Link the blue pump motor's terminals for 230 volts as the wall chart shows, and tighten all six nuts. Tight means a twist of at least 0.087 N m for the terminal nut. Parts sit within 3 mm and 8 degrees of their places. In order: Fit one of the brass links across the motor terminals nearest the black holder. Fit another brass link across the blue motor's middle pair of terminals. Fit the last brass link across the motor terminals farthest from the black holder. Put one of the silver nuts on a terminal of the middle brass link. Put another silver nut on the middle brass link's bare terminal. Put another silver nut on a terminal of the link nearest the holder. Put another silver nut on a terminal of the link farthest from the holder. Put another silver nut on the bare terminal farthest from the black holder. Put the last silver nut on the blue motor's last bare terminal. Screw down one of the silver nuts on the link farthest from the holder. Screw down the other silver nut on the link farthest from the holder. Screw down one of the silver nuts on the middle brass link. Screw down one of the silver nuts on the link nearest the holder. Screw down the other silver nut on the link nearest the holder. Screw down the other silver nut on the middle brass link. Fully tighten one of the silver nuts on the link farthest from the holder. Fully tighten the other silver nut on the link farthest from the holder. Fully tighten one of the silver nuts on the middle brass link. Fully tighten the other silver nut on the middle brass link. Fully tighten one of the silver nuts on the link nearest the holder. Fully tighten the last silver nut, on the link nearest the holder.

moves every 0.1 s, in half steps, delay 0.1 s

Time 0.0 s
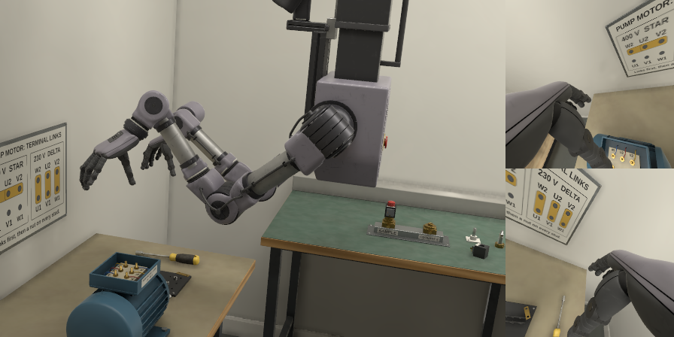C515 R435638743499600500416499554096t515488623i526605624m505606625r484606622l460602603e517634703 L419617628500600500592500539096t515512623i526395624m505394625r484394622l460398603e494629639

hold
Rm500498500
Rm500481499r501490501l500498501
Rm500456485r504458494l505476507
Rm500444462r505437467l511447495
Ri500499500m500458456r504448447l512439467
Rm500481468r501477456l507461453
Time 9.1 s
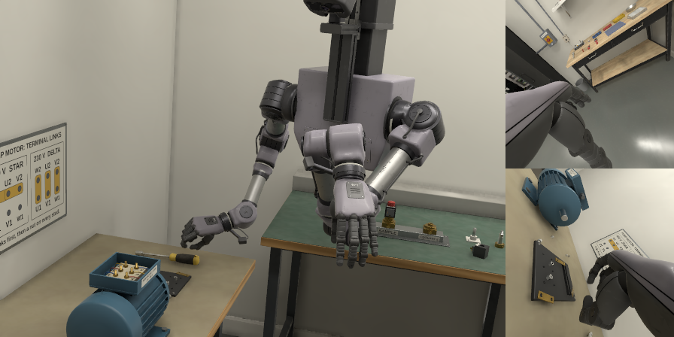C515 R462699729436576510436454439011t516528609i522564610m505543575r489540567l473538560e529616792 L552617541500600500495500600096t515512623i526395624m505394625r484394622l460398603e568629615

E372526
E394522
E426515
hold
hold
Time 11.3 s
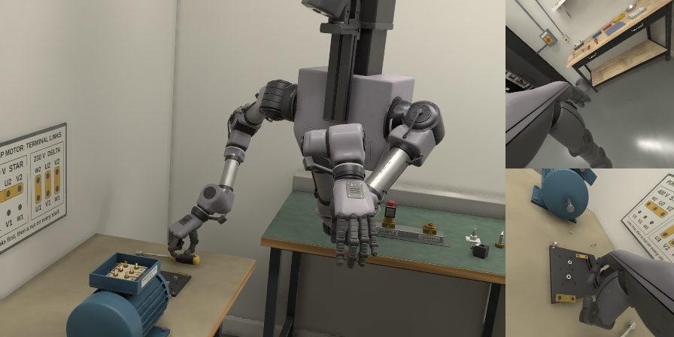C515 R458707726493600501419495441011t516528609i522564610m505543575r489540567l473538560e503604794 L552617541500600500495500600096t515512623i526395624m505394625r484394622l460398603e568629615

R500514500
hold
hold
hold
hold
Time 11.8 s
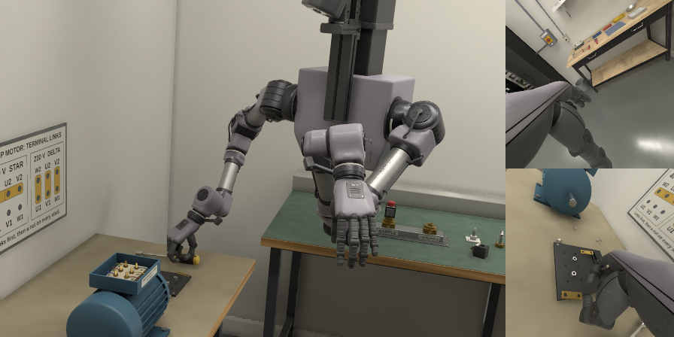C515 R458710726500600500419500441011t516528609i522564610m505543575r489540567l473538560e504607794 L552617541500600500495500600096t515512623i526395624m505394625r484394622l460398603e568629615

R503516494
R506534487500502500500
R509540483
R506534487500502500500
R501524494
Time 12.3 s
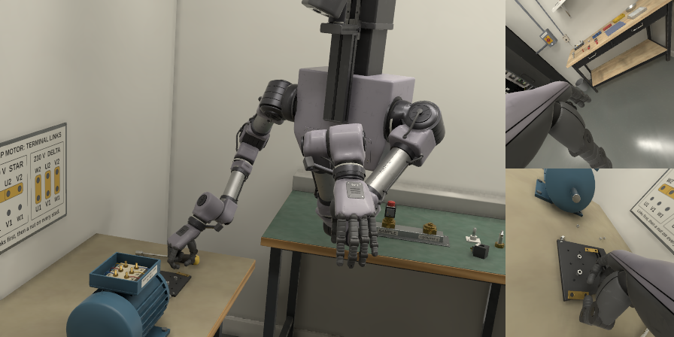C515 R459716724500600500419500442011t516528609i522564610m505543575r489540567l473538560e513617791 L552617541500600500495500600096t515512623i526395624m505394625r484394622l460398603e568629615

R500520498
R502518500
R502514500
R500510500
R500508500
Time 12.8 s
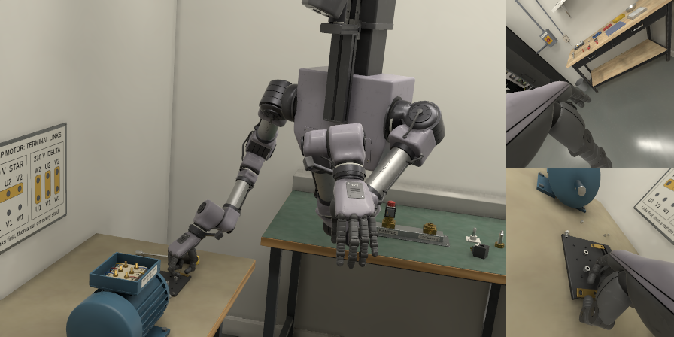C515 R459721723500600500419500442010t516528609i522564609m505543575r489540567l473538560e518623787 L552617541500600500495500600096t515512623i526395624m505394625r484394622l460398603e568629615

R500508502
Ri500503503
hold
hold
R502504502i500504504
R502502502i500502503
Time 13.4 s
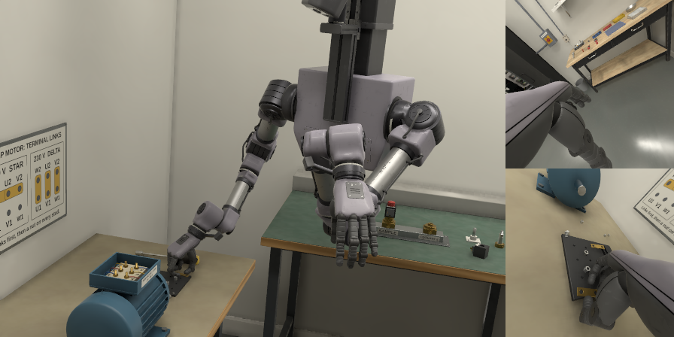C515 R459722722500600500419499442010t515528609i522562608m505543575r489540567l473538560e518624787 L552617541500600500495500600096t515512623i526395624m505394625r484394622l460398603e568629615

R502502502i500498502
Ri500497502
Ri500496501
Ri499496501
Ri499496501
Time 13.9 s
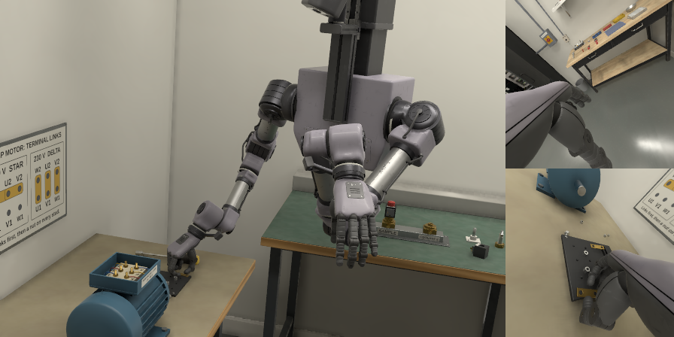C515 R459721722500600500419500442009t515527609i522559609m505543575r489540567l473538560e518623787 L552617541500600500495500600096t515512623i526395624m505394625r484394622l460398603e568629615

Ri500496501
Ri500496501
Ri500496501
Ri500496501
Rt500504499i500501500
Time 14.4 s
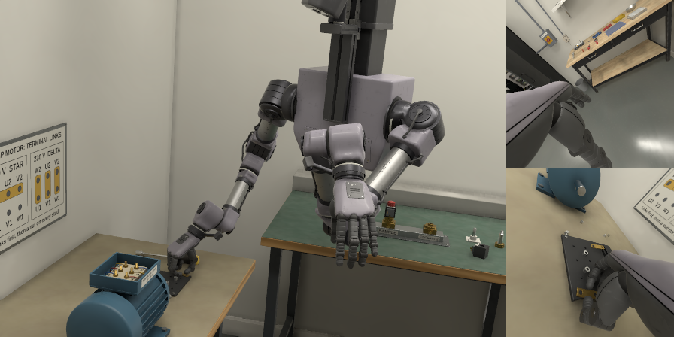C515 R459721722500600500419500442006t515528609i521553609m505543575r489540567l473538560e518623787 L552617541500600500495500600096t515512623i526395624m505394625r484394622l460398603e568629615

Rt501506498i500499499m500500498r500500498l500500498
Rt501507497i500498498m500500497r500500497
Rt501506498i500497499m500500497l500500497
Rm500500497r500500497
Rm500500497r500500497l500500498
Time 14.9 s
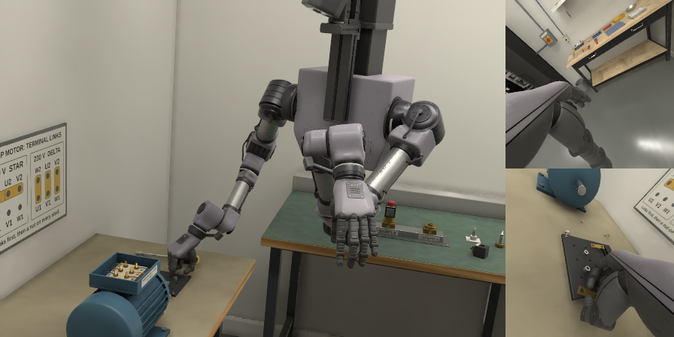C515 R459721723500600500419500442004t515529608i521553608m505543572r489540564l473538557e518623787 L552617541500600500495500600096t515512623i526395624m505394625r484394622l460398603e568629615

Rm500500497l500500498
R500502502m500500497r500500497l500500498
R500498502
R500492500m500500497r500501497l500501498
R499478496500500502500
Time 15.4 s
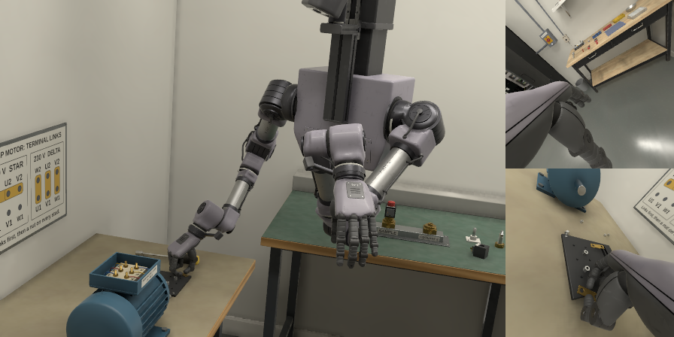C515 R459721723500600500419500442003t515530608i521554609m505544567r489540559l473538555e518623787 L552617541500600500495500600096t515512623i526395624m505394625r484394622l460398603e568629615

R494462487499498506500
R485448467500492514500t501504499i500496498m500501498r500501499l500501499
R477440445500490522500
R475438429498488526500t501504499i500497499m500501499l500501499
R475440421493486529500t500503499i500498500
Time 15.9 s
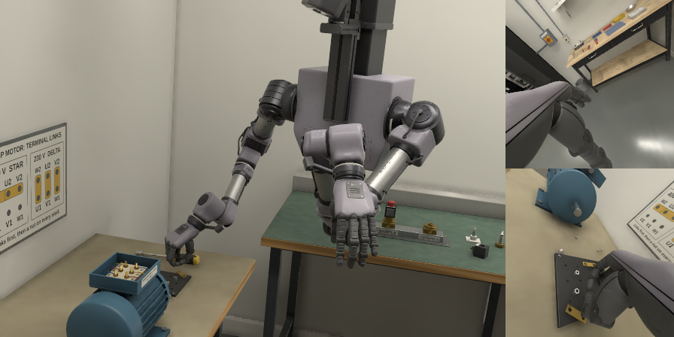C515 R455709714488599500422490438000t516534607i521550607m505544564r488542557l472539553e514619789 L552617541500600500495500600096t515512623i526395624m505394625r484394622l460398603e568629615

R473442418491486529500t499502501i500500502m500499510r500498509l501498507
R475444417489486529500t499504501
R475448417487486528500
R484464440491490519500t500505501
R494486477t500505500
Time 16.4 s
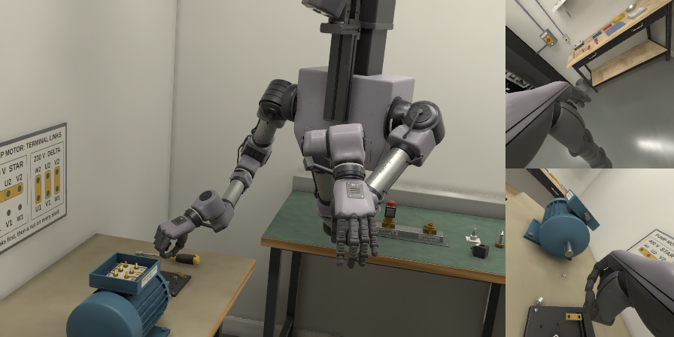C515 R447693692463592488437465431000t515538608i521550609m505543574r489540566l473537559e514627783 L552617541500600500495500600096t515512623i526395624m505394625r484394622l460398603e568629615

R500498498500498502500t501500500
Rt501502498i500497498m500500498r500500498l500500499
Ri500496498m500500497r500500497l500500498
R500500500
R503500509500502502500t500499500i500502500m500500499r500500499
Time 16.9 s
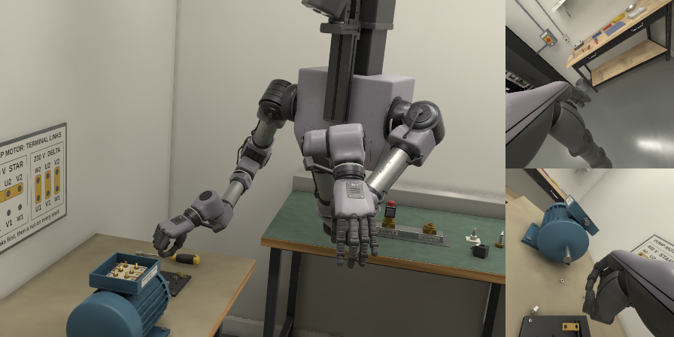C515 R447692690462591487438464430000t516540608i521550609m505544572r489540564l473537558e514629782 L552617541500600500495500600096t515512623i526395624m505394625r484394622l460398603e568629615

R506500515497504506500t500493500i501509500m500500502r500500501l500500501
R506502523496504510500t500489501i501514500m500500503r500500503l500500502
R508504528496506512500i501512501
R510506534496506512500t500494500
R512510538498508512500
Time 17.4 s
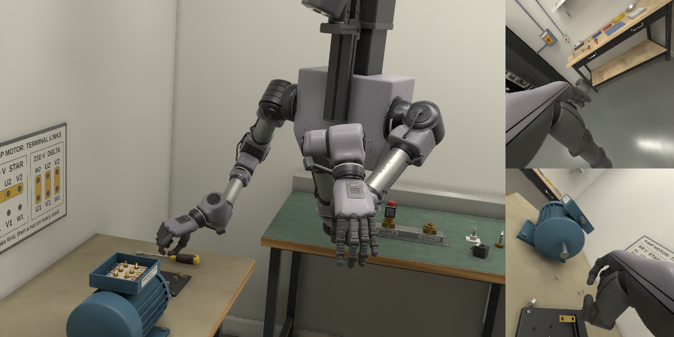C515 R448693696454588486438458434009t515529609i522563610m505544574r489540566l473537559e513625785 L552617541500600500495500600096t515512623i526395624m505394625r484394622l460398603e568629615

R509514540500508512500i500501500
R507518540500508512500
R506522537502508511500
R502526535505510509500
R503530533505510505500
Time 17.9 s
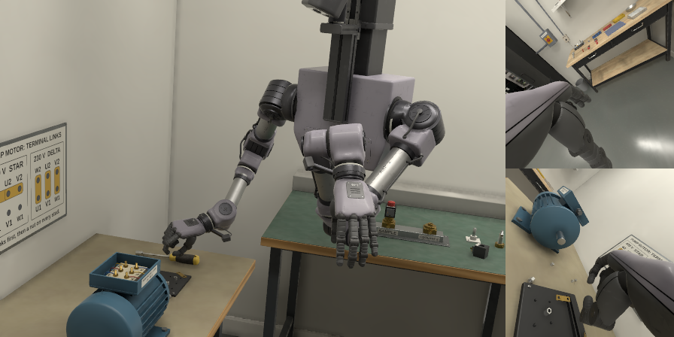C515 R450697707444582491439451438011t515528608i522565610m505544574r489540566l473537560e516622788 L552617541500600500495500600096t515512623i526395624m505394625r484394622l460398603e568629615

R503532533504508501500
R502530535503508496500
R506528536504508488500
R510524534506508477500
R512522535503508468500
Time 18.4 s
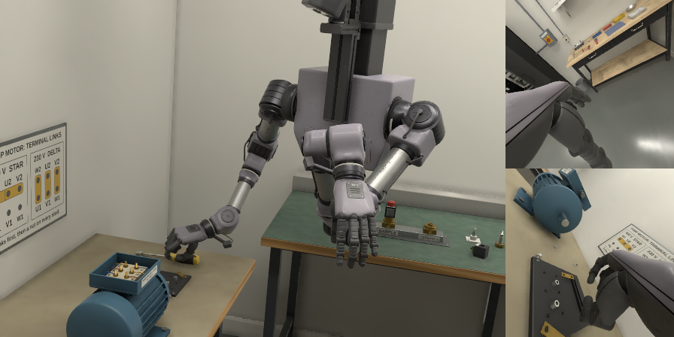C515 R452705717447585498432457441011t515528608i522565610m505544574r489540566l473537560e520623787 L552617541500600500495500600096t515512623i526395624m505394625r484394622l460398603e568629615

R511520532502508464500
R509518530500508462500
R508516526498508461500
R506516523498508461500
R503516517498508465500
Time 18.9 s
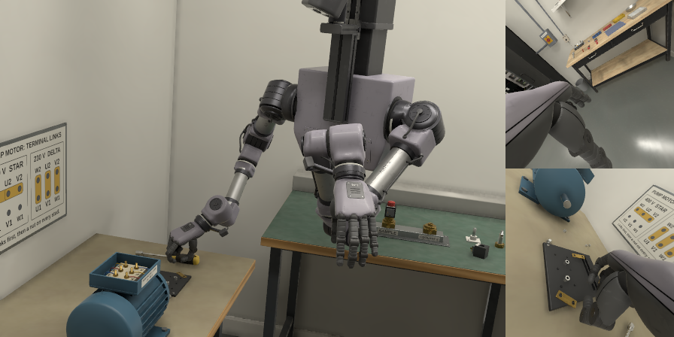C515 R455711725480598501417483447011t515528608i522565610m505544574r489540566l473537560e515616791 L552617541500600500495500600096t515512623i526395624m505394625r484394622l460398603e568629615

R500518510497506469500
R499518504497504479500
R500516500500502490500
R502510500
R500504500
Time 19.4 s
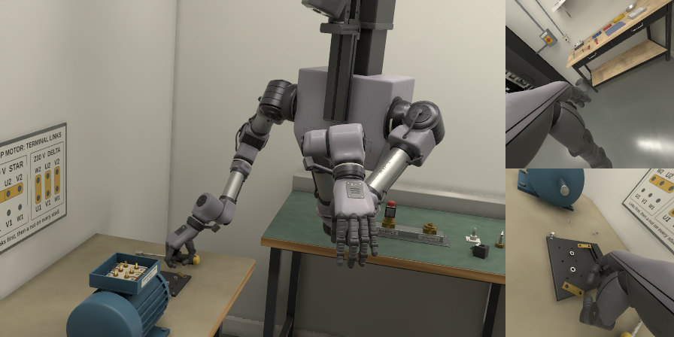C515 R457715726500600500413500450011t515528608i522565610m505544574r489540566l473537560e511615791 L552617541500600500495500600096t515512623i526395624m505394625r484394622l460398603e568629615

hold
hold
R505510483500490500500
R507520469500482500500
R507526473500486500500
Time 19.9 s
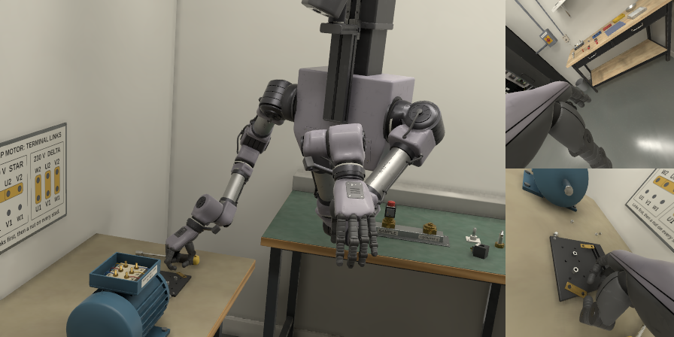C515 R457717724500600500416500446011t515528608i522565610m505544574r489540566l473537560e513617790 L552617542500600500495500600096t515512623i526395624m505394625r484394622l460398603e568629615

R504526490
R500518500
hold
hold
Rt500502501i500499501
Rt500505501i500496501
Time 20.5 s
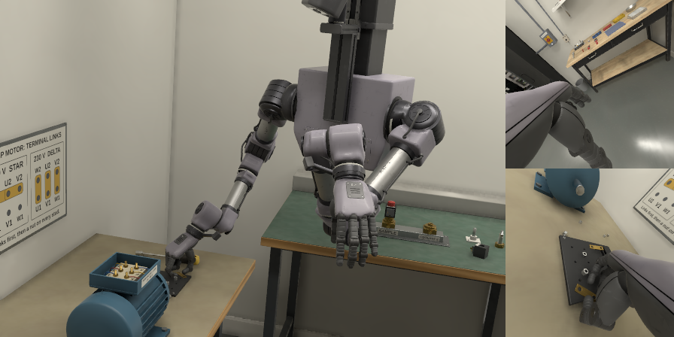C515 R457721722500600500418500442011t515528608i522564609m505544574r489540566l473537560e517624786 L552617541500600500495500600096t515512623i526395624m505394625r484394622l460398603e568629615

hold
Ri500495500
Rt500502500i500495500
Ri500495500
Rt500502500i500496500
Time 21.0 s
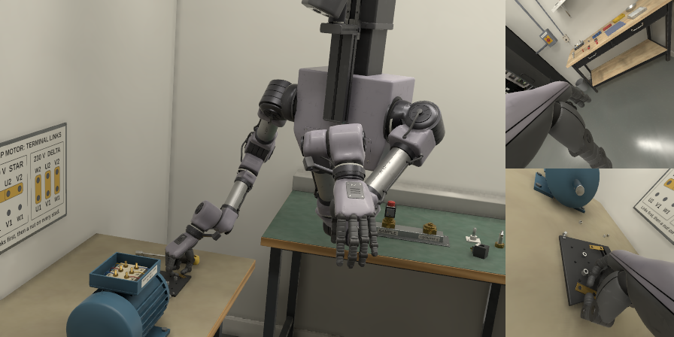C515 R457721722500600500418500442003t516533608i522558609m505544574r489540566l473537560e517624786 L552617541500600500495500600096t515512623i526395624m505394625r484394622l460398603e568629615

R502504502t500499500i500499500
Rt500502499i500498499m500500498r500500498l500500498
Ri500497498m500500497r500500497
Rt501504499i500496499m500500497l500500497
Rm500500497r500500497
Rm500500497r500500497l500500498
Rm500500497l500500498
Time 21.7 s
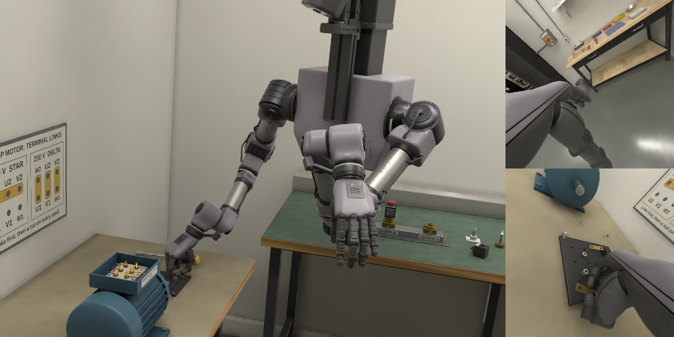C515 R457721721500600500418500442002t516533608i522556609m505544571r489540563l473537557e517624786 L552617541500600500495500600096t515512623i526395624m505394625r484394622l460398603e568629615

Rm500500497r500500497l500500498
hold
R502502502m500500497r500501498l500501498
R502500502
R502498502
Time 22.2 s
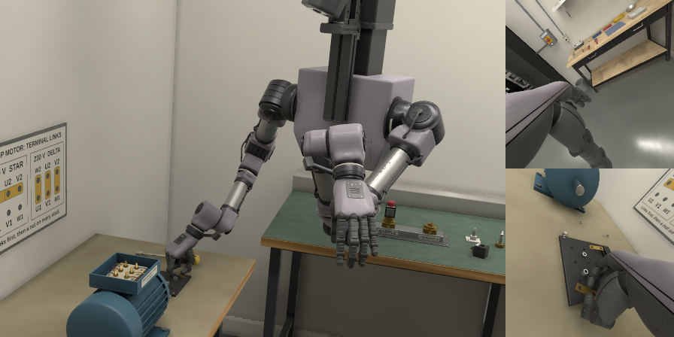C515 R457721721500600500418500442002t516533608i522556609m505544566r489540559l473538554e517624786 L552617541500600500495500600096t515512623i526395624m505394625r484394622l460398603e568629615

R502496502i500496498m500501499r500501499l500501499
R500492502
R500488500
R500484500
R500484500
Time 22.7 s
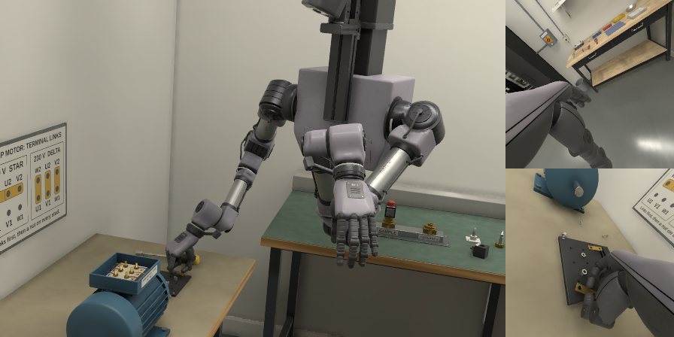C515 R458719722500600500418500442003t516533608i522556610m505545564r488542558l473539552e516622787 L552617541500600500495500600096t515512623i526395624m505394625r484394622l460398603e568629615

R500490500
hold
hold
hold
R498478500500498502500
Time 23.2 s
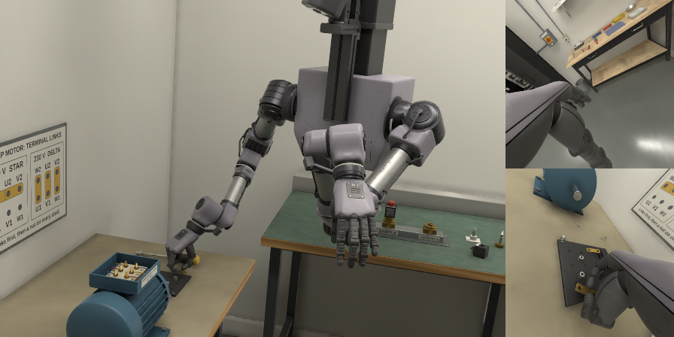C515 R458717722500600500418500442003t516533608i522556610m505545564r488542558l473539552e515620789 L552617541500600500495500600096t515512623i526395624m505394625r484394622l460398603e568629615

R495456493499498504500
R488440478500494512500
R483432457499490520500
R480432440498488526500
R477438431497486528500
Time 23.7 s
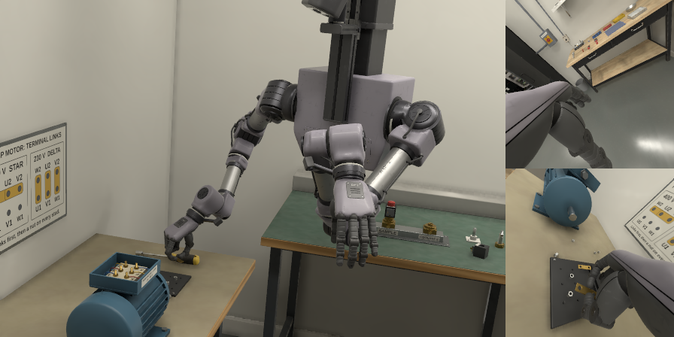C515 R454703715489599499422491438003t516533608i522556610m505545564r488542558l473539552e507612792 L552617541500600500495500600096t515512623i526395624m505394625r484394622l460398603e568629615

R476442425493486529500
R475446421491486531500
R475452421489486529500
R477454417487486526500
R476454415488484520500
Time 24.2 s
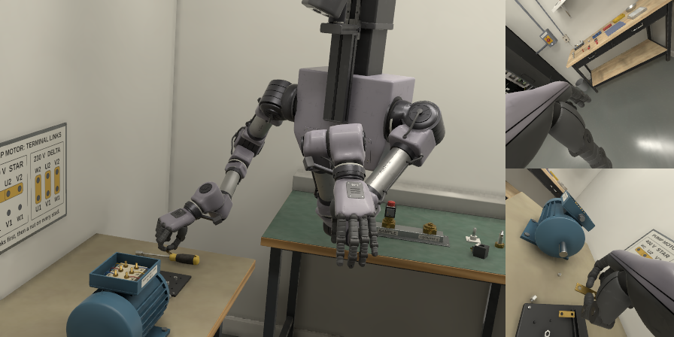C515 R447688694463592489437466430003t516533608i522556610m505545564r488542558l473539552e508620787 L552617541500600500495500600096t515512623i526395624m505394625r484394622l460398603e568629615

R476456415490484511500
R476458415493486503500
R476460411496486499500
R477460407502486490500
R477462407509486483500
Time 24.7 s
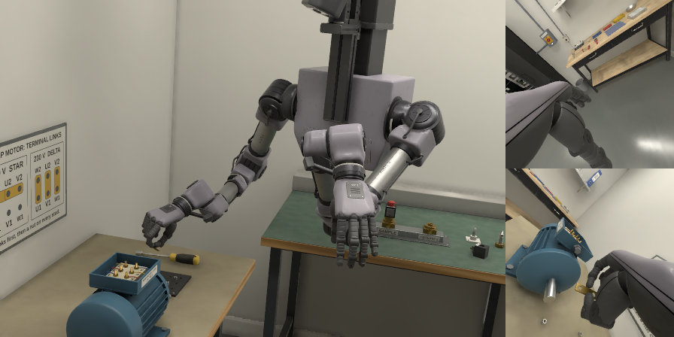C515 R440676670460589478449458425003t516533608i522556610m505545564r488542558l473539552e510637772 L552617541500600500495500600096t515512623i526395624m505394625r484394622l460398603e568629615

R480464403514484478500
R482466402516484474500
R480470401519484473500
R480474401521484473500
R483480410520486475500
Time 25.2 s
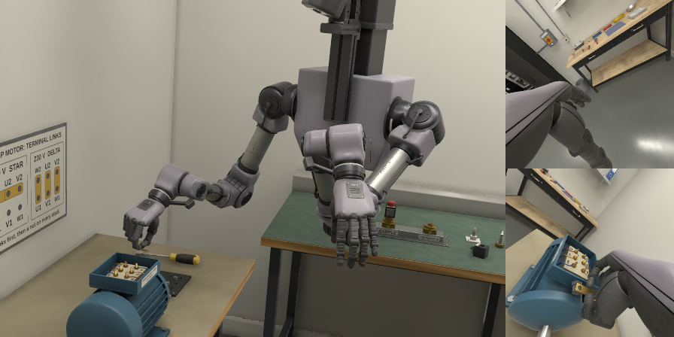C515 R435668644484598487453481414003t516533608i522556610m505545564r488542558l473539552e499651739 L552617541500600500495500600096t515512623i526395624m505394625r484394622l460398603e568629615

R485490422520488477500
R488506449515492484500
R494518473510494491500
R499516492505498495500
R500506498
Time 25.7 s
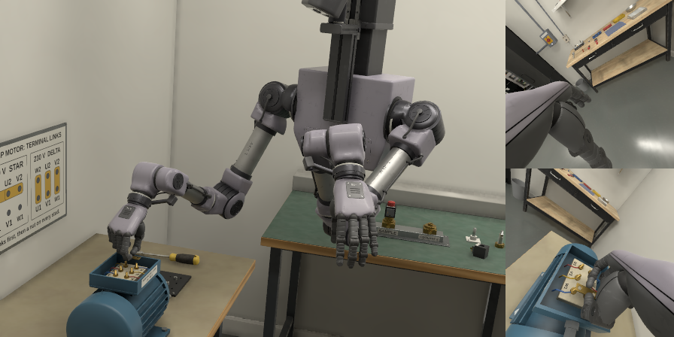C515 R433669629500600500460500408003t516533608i522556610m505545564r488542558l473539552e491650708 L552617541500600500495500600096t515512623i526395624m505394625r484394622l460398603e568629615

hold
hold
R498504498
R495506495500498500500
R497508495
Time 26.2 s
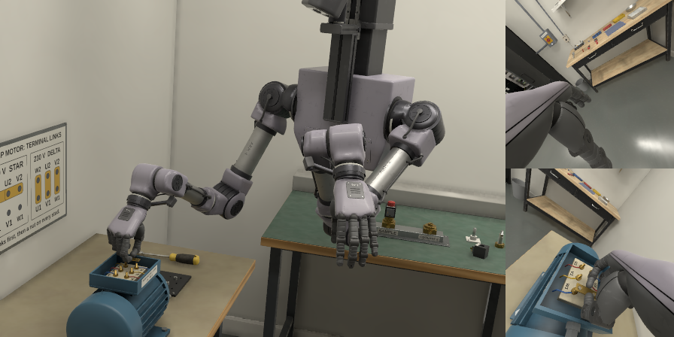C515 R433670629500600500460500408003t516533608i522556610m505545564r488542558l473539552e492650708 L552617541500600500495500600096t515512623i526395624m505394625r484394622l460398603e568629615

R498508498
hold
hold
hold
R502500502500502500500
R502502502500504500500
